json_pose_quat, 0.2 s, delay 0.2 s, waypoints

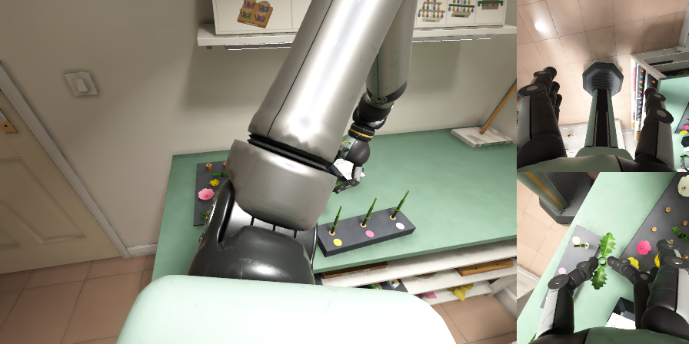R -120 -576 185, 27 26 -93, 77 -63 5, 10, tips 0 -15 145, 23 82 143, 0 13 146, -23 82 143. L 484 33 333, 0 0 -100, 0 -100 0, 126, tips 0 76 145, 23 -74 147, 0 -74 147, -23 -74 147. Base. Head -86 41. Camera 59 -87 644, 5 -75 -65, -100 -7 0
{"right": {"position": [-0.120, -0.576, 0.185], "rotation": [0.060, -0.885, -0.424, -0.183], "gripper": 0.010, "thumb": [0.000, -0.015, 0.145], "index": [0.023, 0.082, 0.143], "middle": [0.000, 0.013, 0.146], "ring": [-0.023, 0.082, 0.143]}, "left": {"position": [0.484, 0.033, 0.333], "rotation": [0.001, -1.000, 0.000, 0.001], "gripper": 0.126, "thumb": [0.000, 0.076, 0.145], "index": [0.023, -0.074, 0.147], "middle": [0.000, -0.074, 0.147], "ring": [-0.023, -0.074, 0.147]}, "base": [0.000, 0.000, 0.000], "head": [-1.498, 0.710]}

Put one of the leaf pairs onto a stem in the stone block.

{"right": {"position": [-0.161, -0.563, 0.186], "rotation": [0.041, -0.912, -0.364, -0.184], "gripper": 0.000, "thumb": [0.000, -0.008, 0.142], "middle": [0.000, 0.005, 0.143], "ring": [-0.023, 0.083, 0.142]}, "left": {"position": [0.484, 0.033, 0.334], "rotation": [0.000, -1.000, 0.000, 0.001]}, "base": [0.000, 0.000, 0.001]}
